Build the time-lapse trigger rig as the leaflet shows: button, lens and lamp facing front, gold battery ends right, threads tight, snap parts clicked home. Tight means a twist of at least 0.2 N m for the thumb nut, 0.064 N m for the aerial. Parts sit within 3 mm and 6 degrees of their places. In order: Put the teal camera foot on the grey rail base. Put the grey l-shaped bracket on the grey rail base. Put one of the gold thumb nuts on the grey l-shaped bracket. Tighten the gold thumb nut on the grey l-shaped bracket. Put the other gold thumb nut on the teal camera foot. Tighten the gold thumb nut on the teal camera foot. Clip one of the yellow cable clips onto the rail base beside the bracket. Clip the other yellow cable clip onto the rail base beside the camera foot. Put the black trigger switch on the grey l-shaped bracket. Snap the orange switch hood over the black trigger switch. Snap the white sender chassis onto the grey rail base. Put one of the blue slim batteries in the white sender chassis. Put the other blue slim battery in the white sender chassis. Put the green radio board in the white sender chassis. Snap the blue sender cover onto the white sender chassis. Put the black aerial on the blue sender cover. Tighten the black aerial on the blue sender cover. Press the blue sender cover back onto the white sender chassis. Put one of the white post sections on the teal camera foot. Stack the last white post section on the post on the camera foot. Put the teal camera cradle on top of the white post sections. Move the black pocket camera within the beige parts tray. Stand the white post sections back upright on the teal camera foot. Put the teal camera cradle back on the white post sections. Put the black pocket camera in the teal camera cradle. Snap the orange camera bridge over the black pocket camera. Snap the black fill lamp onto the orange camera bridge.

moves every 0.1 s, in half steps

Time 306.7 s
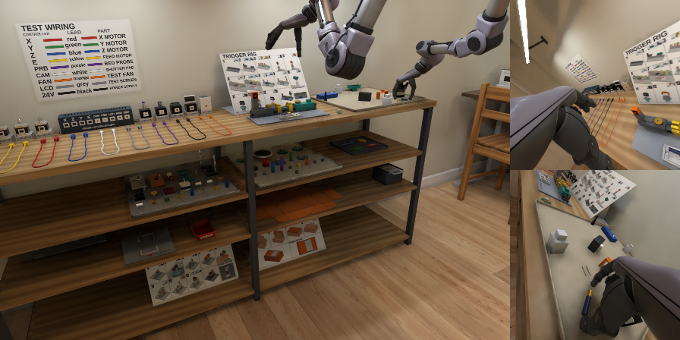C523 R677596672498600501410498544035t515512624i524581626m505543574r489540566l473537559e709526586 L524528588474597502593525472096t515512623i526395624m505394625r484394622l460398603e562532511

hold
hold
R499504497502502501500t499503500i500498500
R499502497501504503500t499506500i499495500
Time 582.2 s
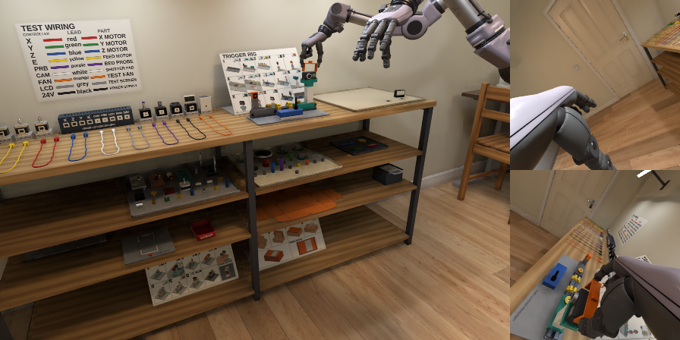C523 R557548643491600498403491479041t515509624i524584626m505545563r488543555l472540551e655513614 L570528473483597481578525557096t515512623i526395624m505394625r484394622l460398603e654532456

R494502498
R492502497503500492500
R492506497505500484500
R494504498504500486500
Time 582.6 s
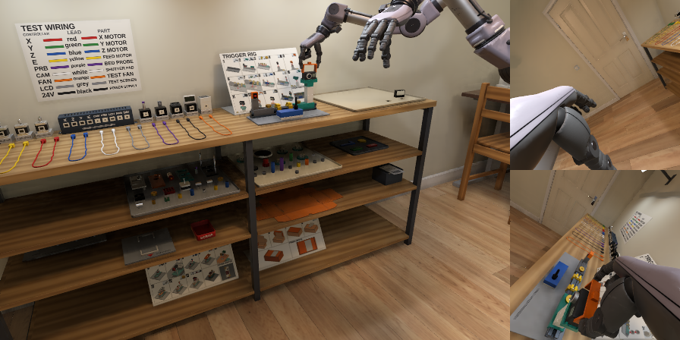C523 R556549643496600499402496479041t515509624i524584626m505545563r488543555l472540551e651510612 L570528473483597481578525557096t515512623i526395624m505394625r484394622l460398603e654532456

hold
hold
R504516493516500505500
R505532489528500509500
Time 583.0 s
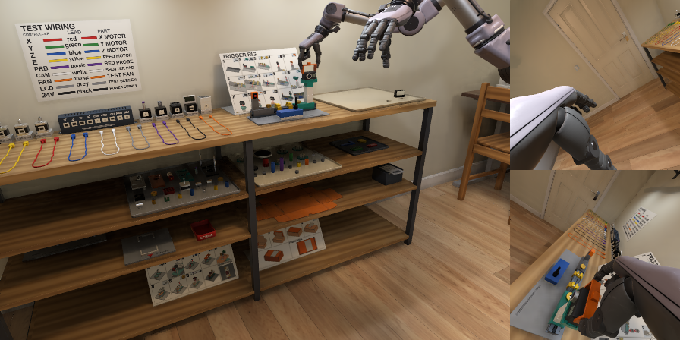C523 R556550643498600504402499479041t515509624i524584626m505545563r488543555l472540551e651510610 L570528473483597481578525557096t515512623i526395624m505394625r484394622l460398603e654532456

R506532487524500506500
R500516496512500503500
R499506497
R502504494
